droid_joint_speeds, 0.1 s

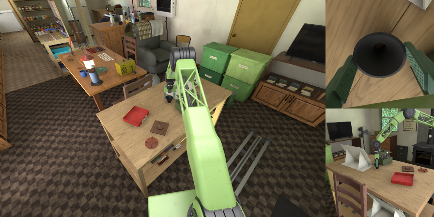R joints 2 65 72 0 43 8, 1054 -29 56, 0 0 -100, -17 -98 0, 78. Torso joints 816. Base. Head -8 43. Camera 22 183 892, 72 -10 -68, -14 -99 0

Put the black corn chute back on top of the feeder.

[0.00, -0.05, 0.01, 0.00, 0.03, 0.00, 0.31, 0.001, 0.000, 0.000, 0.00, 0.00, 0.00]
